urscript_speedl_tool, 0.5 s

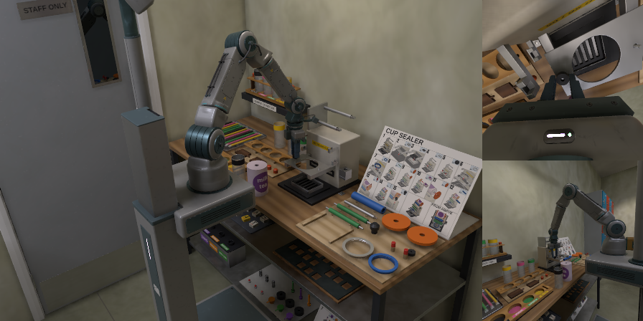R 174 877 1747, 0 100 -1, 26 -1 -96, 26. Base. Camera 1785, -3 46 89, 100 7 0

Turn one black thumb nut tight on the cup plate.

speedl(in_tool([0.000, 0.000, 0.000, 0.00, -0.01, 0.36]), a=5)
rq_move(217)
set_base([0.000, 0.000, 0.000])
